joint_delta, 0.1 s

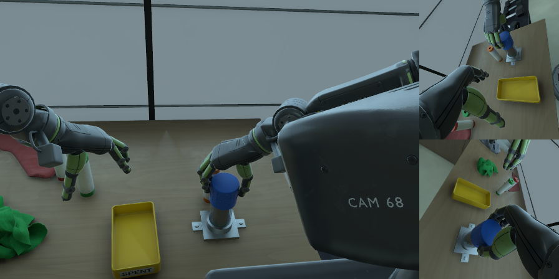R joints 125 14 -133 104 -43 18 159, 432 40 134, 0 0 -100, 26 96 0, 58, tips 15 11 125, 21 84 126, 4 83 126, -12 81 122, -28 80 109. L joints 87 81 -72 115 109 -69 -22, 403 294 206, 0 0 -100, -57 82 0, 96, tips 15 12 123, 21 -106 124, 4 -106 125, -13 -107 122, -28 -104 102. Torso joints 370. Base. Camera -54 178 671, 77 -15 -63, -13 -99 8

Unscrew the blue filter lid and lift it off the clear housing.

R429540581457495603378484t500508500i500495500m500496500r500496500l500500500 L500499500499499500501500 B500500500
